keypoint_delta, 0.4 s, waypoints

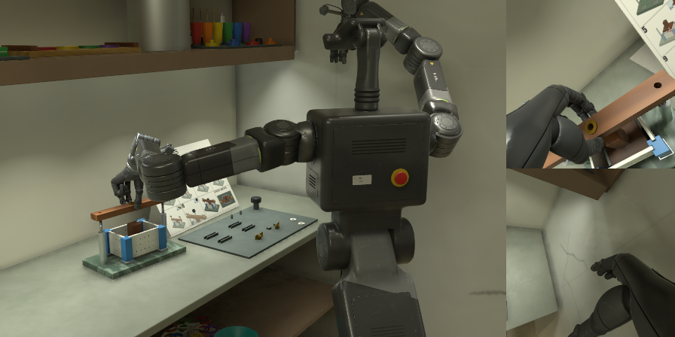R 304 107 2053, 0 100 0, -18 0 98, 96, tips 15 -12 123, 21 106 124, 4 106 125, -13 107 122, -28 104 102. L -373 516 1656, 1 100 1, 74 0 -67, 28, tips 15 -26 124, 24 -69 125, 6 -69 125, -10 -42 56, -22 -42 51. Base. Camera 1515, 0 24 97, 100 1 0

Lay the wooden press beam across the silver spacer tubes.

R500500500 L500511500489501510511501490t503469489i498517495m499515494r500500500l501501501 B500500500
